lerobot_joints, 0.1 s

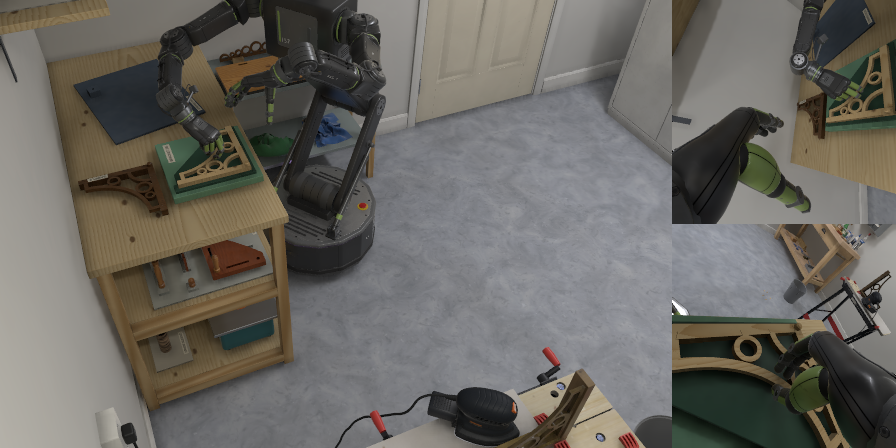R joints 76 24 -80 66 111 -70 -66, 534 -52 63, -1 2 -100, -17 99 2, 14, tips 15 33 124, 23 62 125, 5 62 125, -10 41 60, -21 39 55. L joints 92 34 -49 60 101 -87 -66, 612 196 361, 40 -13 -91, -1 99 -14, 96, tips 15 12 123, 21 -106 124, 4 -106 125, -13 -107 122, -28 -104 102. Torso joints 382. Base. Camera 1728 1132 1370, -61 -36 -71, -52 86 0
{"right_j1.pos": 75.7, "right_j2.pos": 24.5, "right_j3.pos": -79.8, "right_j4.pos": 65.9, "right_j5.pos": 110.9, "right_j6.pos": -70.0, "right_j7.pos": -65.8, "right_grip.pos": 15, "right_thumb_x.pos": 14.9, "right_thumb_y.pos": 33.0, "right_thumb_z.pos": 123.6, "right_index_x.pos": 23.3, "right_index_y.pos": 62.2, "right_index_z.pos": 125.0, "right_middle_x.pos": 5.5, "right_middle_y.pos": 62.0, "right_middle_z.pos": 124.8, "right_ring_x.pos": -9.6, "right_ring_y.pos": 40.9, "right_ring_z.pos": 59.7, "right_little_x.pos": -21.3, "right_little_y.pos": 38.9, "right_little_z.pos": 55.2, "left_j1.pos": 91.8, "left_j2.pos": 34.1, "left_j3.pos": -48.6, "left_j4.pos": 60.3, "left_j5.pos": 100.7, "left_j6.pos": -87.2, "left_j7.pos": -66.3, "left_grip.pos": 100, "left_thumb_x.pos": 15.0, "left_thumb_y.pos": 12.0, "left_thumb_z.pos": 123.1, "left_index_x.pos": 21.1, "left_index_y.pos": -105.7, "left_index_z.pos": 124.2, "left_middle_x.pos": 4.0, "left_middle_y.pos": -106.2, "left_middle_z.pos": 125.3, "left_ring_x.pos": -12.6, "left_ring_y.pos": -106.9, "left_ring_z.pos": 121.5, "left_little_x.pos": -28.2, "left_little_y.pos": -104.4, "left_little_z.pos": 102.2, "t1.pos": 382.3, "forward.pos": 0.0, "left.pos": 0.0, "turn_left.pos": 0.0}

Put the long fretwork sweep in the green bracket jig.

{"right_j1.pos": 79.1, "right_j2.pos": 27.7, "right_j3.pos": -79.5, "right_j4.pos": 72.3, "right_j5.pos": 111.4, "right_j6.pos": -69.7, "right_j7.pos": -62.2, "right_grip.pos": 18, "right_thumb_x.pos": 15.0, "right_thumb_y.pos": 30.4, "right_thumb_z.pos": 123.6, "right_index_x.pos": 23.2, "right_index_y.pos": 62.2, "right_index_z.pos": 124.9, "right_middle_x.pos": 6.0, "right_middle_y.pos": 62.6, "right_middle_z.pos": 124.8, "right_ring_x.pos": -9.6, "right_ring_y.pos": 40.9, "right_ring_z.pos": 62.4, "right_little_x.pos": -21.1, "right_little_y.pos": 39.0, "right_little_z.pos": 56.3, "left_j1.pos": 91.7, "left_j2.pos": 34.2, "left_j3.pos": -48.6, "left_j4.pos": 60.6, "left_j5.pos": 100.7, "left_j6.pos": -87.2, "left_j7.pos": -66.2, "left_grip.pos": 100, "left_thumb_x.pos": 15.0, "left_thumb_y.pos": 12.0, "left_thumb_z.pos": 123.1, "left_index_x.pos": 21.1, "left_index_y.pos": -105.6, "left_index_z.pos": 124.2, "left_middle_x.pos": 4.0, "left_middle_y.pos": -106.2, "left_middle_z.pos": 125.3, "left_ring_x.pos": -12.6, "left_ring_y.pos": -106.9, "left_ring_z.pos": 121.5, "left_little_x.pos": -28.2, "left_little_y.pos": -104.4, "left_little_z.pos": 102.2, "t1.pos": 383.0, "forward.pos": 0.0, "left.pos": 0.0, "turn_left.pos": 0.0}
